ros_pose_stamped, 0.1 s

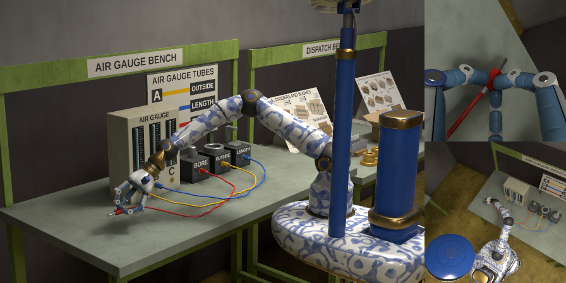R 542 484 931, 14 73 -67, 91 18 38, 11, tips 0 -18 132, 5 3 131, -14 9 133. Base. Camera -986 1685 1671, 66 -71 -26, -73 -68 0
pose: {position: {x: 0.5415, y: 0.4836, z: 0.9309}, orientation: {x: -0.523, y: -0.750, z: -0.370, w: 0.166}}
gripper: {position: 0.0109}
thumb: {thumb_x: 0.0000, thumb_y: -0.0182, thumb_z: 0.1325}
index: {index_x: 0.0053, index_y: 0.0030, index_z: 0.1308}
middle: {middle_x: -0.0135, middle_y: 0.0087, middle_z: 0.1329}
base: {forward: 0.0000, left: 0.0000, turn_left: 0.000}

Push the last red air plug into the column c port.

pose: {position: {x: 0.5440, y: 0.4692, z: 0.9376}, orientation: {x: -0.581, y: -0.703, z: -0.386, w: 0.134}}
gripper: {position: 0.0000}
thumb: {thumb_x: 0.0000, thumb_y: -0.0111, thumb_z: 0.1285}
index: {index_x: 0.0023, index_y: 0.0010, index_z: 0.1298}
middle: {middle_x: -0.0045, middle_y: 0.0017, middle_z: 0.1259}
